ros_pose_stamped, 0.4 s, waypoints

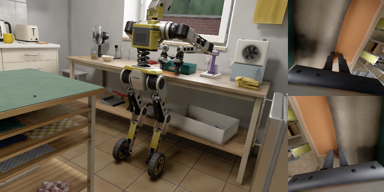R 372 -74 801, -20 0 -98, 98 2 -20, 16. L 370 80 801, -20 0 -98, -98 -8 19, 17. Base. Camera -1403 -869 1121, 81 51 -28, 55 -83 8
right_pose: {position: {x: 0.3720, y: -0.0744, z: 0.8008}, orientation: {x: -0.697, y: -0.711, z: 0.070, w: 0.070}}
right_gripper: {position: 0.0163}
left_pose: {position: {x: 0.3696, y: 0.0804, z: 0.8008}, orientation: {x: 0.733, y: -0.673, z: -0.072, w: 0.067}}
left_gripper: {position: 0.0169}
base: {forward: 0.0000, left: 0.0000, turn_left: 0.000}

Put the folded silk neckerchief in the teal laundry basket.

right_pose: {position: {x: 0.3758, y: -0.0738, z: 0.8031}, orientation: {x: -0.698, y: -0.712, z: 0.061, w: 0.058}}
right_gripper: {position: 0.0316}
left_pose: {position: {x: 0.3733, y: 0.0805, z: 0.8031}, orientation: {x: 0.734, y: -0.674, z: -0.059, w: 0.059}}
left_gripper: {position: 0.0319}
